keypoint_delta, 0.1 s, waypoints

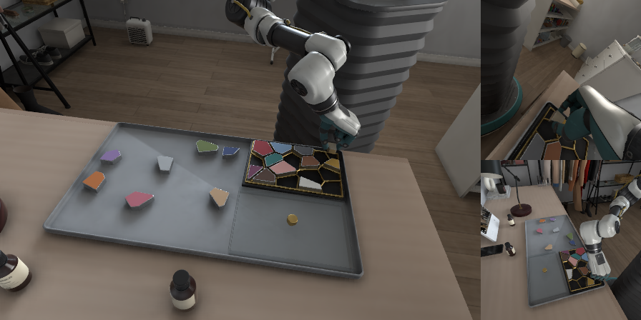R 262 485 564, -1 100 0, 100 1 -1, 8, tips 15 31 124, 16 63 125, 7 45 63, -10 43 56, -22 42 51. Base. Camera 544, 4 70 72, 100 -5 0

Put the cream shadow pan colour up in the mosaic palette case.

R511508503509500500493500501t501511497i502489497m500499501r500500500l500500500 B500500500
